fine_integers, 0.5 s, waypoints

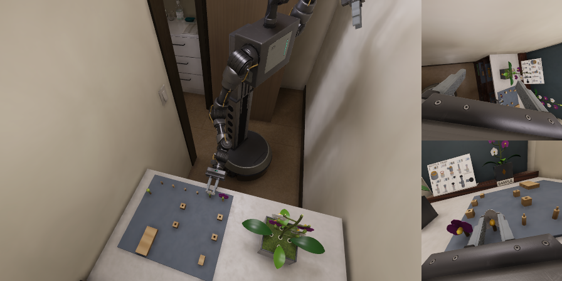R 296 -729 55, 45 -88 -14, -89 -46 1, 27. L 458 -57 731, 56 -31 -77, 8 -90 43, 110. Base. Camera 656 -996 1096, -46 39 -80, 70 71 -6
29627,-72944,5529,16751,-10153,14545,2711,45845,-5666,73121,26144,2900,7737,11000,0,0,0

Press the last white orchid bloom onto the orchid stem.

29710,-72991,5620,16785,-10168,14521,10,45869,-5756,73111,26214,2900,7693,11000,2,-1,-4
